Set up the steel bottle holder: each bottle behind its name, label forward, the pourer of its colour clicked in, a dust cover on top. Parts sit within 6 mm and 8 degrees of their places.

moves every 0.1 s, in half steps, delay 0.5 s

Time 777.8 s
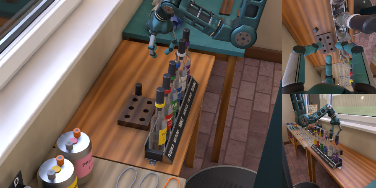C537 R519742622500600500543500410043t500470652i526515652m475515652e589698592

R468588527502506500500
R474572522
R480552513500502502500
R490528506
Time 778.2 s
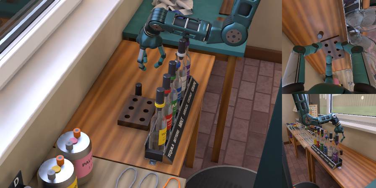C537 R511762628500600500539500408043t500470652i526515652m475515652e581696595

hold
hold
hold
hold
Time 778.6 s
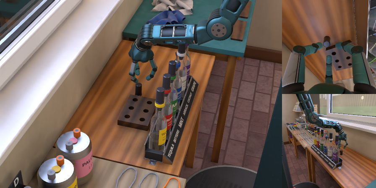C537 R506776633501600500537500407043t500470652i526515652m475515652e569693599

hold
hold
R500520502t500505500i496497500m504498500
R501540502
